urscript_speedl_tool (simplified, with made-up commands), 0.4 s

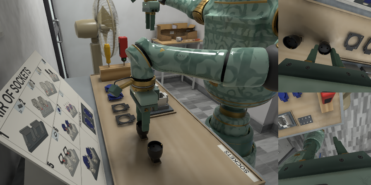R 55 115 994, 0 100 0, -30 0 95, 54. L 6 330 457, -1 100 2, -31 -2 95, 40. Base. Camera 1236, -1 44 90, 100 2 0

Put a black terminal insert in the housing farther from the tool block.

right: speedl(in_tool([0.000, 0.000, 0.000, 0.00, 0.00, 0.00]), a=5)
right: rq_move(130)
left: speedl(in_tool([-0.001, 0.003, -0.043, 0.00, 0.00, 0.00]), a=5)
left: rq_move(184)
set_base([0.000, 0.000, 0.000])
